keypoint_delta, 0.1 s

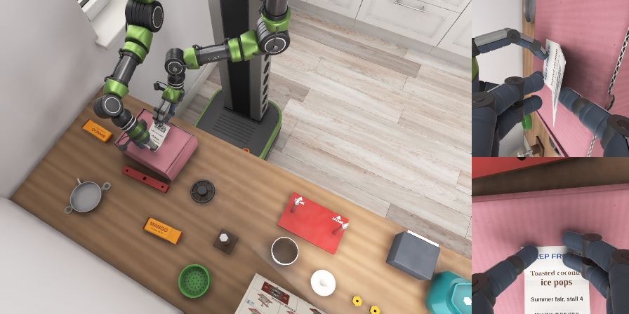R -390 1063 498, 0 100 -1, -86 1 51, 23, tips 0 -21 145, 12 20 147, -12 19 146. L -338 1038 587, -45 47 -76, 24 88 40, 14, tips 0 17 146, 12 -15 146, -12 -15 147. Base. Camera 1965, -5 92 39, 100 5 0

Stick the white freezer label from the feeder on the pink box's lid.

R500502502504501499496500503t500497501i500502501m500502501 L499499500500497499502505503t500498499i500501500m500500500 B500500500
